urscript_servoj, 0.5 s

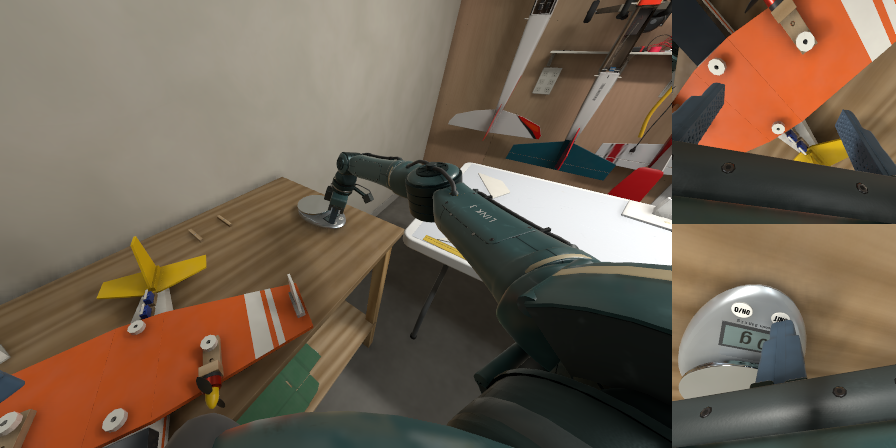R joints 84 26 -105 29 115 -68 -55, 660 -311 31, 15 21 -97, -81 59 0, 0. L joints -32 129 35 117 118 -73 -9, 391 270 209, 1 0 -100, 81 59 1, 107. Torso joints 374. Base. Head -27 38. Camera 106 -39 495, 70 -36 -61, -46 -89 0
servoj([1.4683, 0.4506, -1.8277, 0.5038, 2.0098, -1.1909, -0.9656]) # right
rq_move(255) # right
servoj([-0.5556, 2.2524, 0.6151, 2.0426, 2.0590, -1.2720, -0.1509]) # left
rq_move(8) # left
set_torso([0.374])
set_base([0.000, 0.000, 0.0000])
set_head([-0.4763, 0.6627])

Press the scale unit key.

servoj([1.4684, 0.4536, -1.8247, 0.5097, 2.0055, -1.1893, -0.9622]) # right
rq_move(253) # right
servoj([-0.5565, 2.2534, 0.6155, 2.0415, 2.0596, -1.2721, -0.1513]) # left
set_base([0.000, 0.000, -0.0002])
set_head([-0.4743, 0.6627])
